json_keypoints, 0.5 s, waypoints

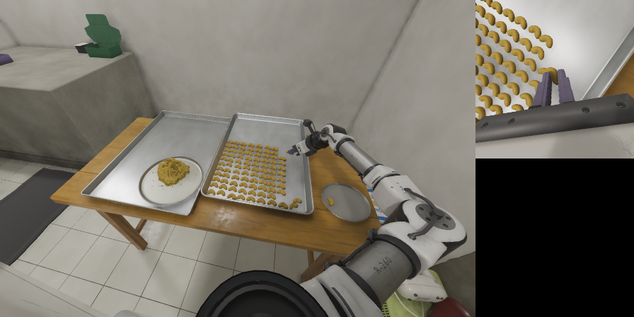R 914 -29 62, 37 48 -79, 79 -62 -1, 12. Base. Camera 248 25 617, 68 22 -70, 30 -95 0
{"arm": {"points": [869.3, -87.4, 157.3, 900.9, -19.3, 62.3, 926.4, -39.2, 62.0]}, "base": [0.0, 0.0, 0.000]}

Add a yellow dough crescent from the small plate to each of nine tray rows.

{"arm": {"points": [876.8, -66.8, 140.0, 913.0, -0.8, 45.4, 936.3, -21.0, 45.2]}}
